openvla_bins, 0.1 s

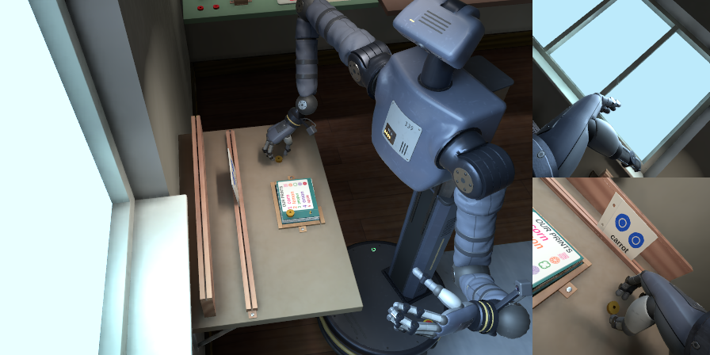R 45 -84 1767, 2 65 76, -95 24 -18, 36, tips 15 21 124, 24 72 126, 6 72 126, -10 40 66, -21 39 60. L 278 220 955, -81 -51 30, 54 -44 72, 96, tips 15 12 123, 21 -106 124, 4 -106 125, -13 -107 122, -28 -104 102. Camera 1313, -2 -66 -75

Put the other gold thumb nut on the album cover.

128 131 131 128 128 128 34 128 131 128 128 125 128 128 125 128 128 128 128 128 128 128 128 128 128 128 128 128 255 128 128 128 128 128 128 128 128 128 128 128 128 128 128 128
